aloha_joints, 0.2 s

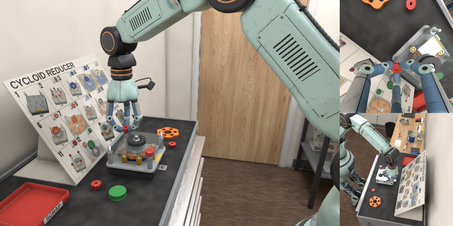R joints 23 32 79 2 64 -128, 522 -226 1052, -1 0 -100, -24 97 0, 18, tips 0 -16 146, 15 8 145, -15 9 146. Torso joints 304. Base. Camera 222 431 1380, 22 -90 -37, -97 -24 0
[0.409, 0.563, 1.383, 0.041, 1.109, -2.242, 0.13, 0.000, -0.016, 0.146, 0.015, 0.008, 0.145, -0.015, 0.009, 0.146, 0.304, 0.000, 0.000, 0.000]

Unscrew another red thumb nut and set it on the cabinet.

[0.408, 0.559, 1.387, 0.038, 1.106, -2.711, 0.02, 0.000, 0.006, 0.133, -0.010, -0.005, 0.128, 0.013, -0.008, 0.125, 0.304, 0.000, 0.000, 0.000]
